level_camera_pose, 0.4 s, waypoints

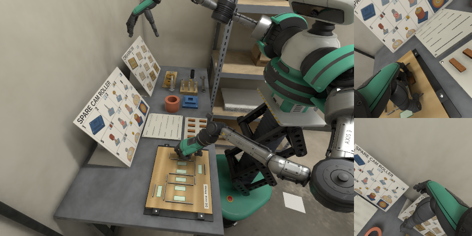R -141 224 785, 3 100 -1, -100 3 1, 96, tips 15 -12 123, 21 106 124, 4 106 125, -13 107 122, -28 104 102. L 72 626 427, 9 100 -1, 99 -9 -9, 31, tips 16 -15 108, 16 -78 108, 6 -44 74, -10 -40 66, -22 -39 59. Base. Camera 657, 2 68 73, 100 -3 0
R465556446503600499400503501096t500500500i500500500m500500500r500500500l500500500 L518657357509600499599491491031t500500500i500500500m500500500r500500500l500500500 B500500500

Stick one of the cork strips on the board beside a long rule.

hold
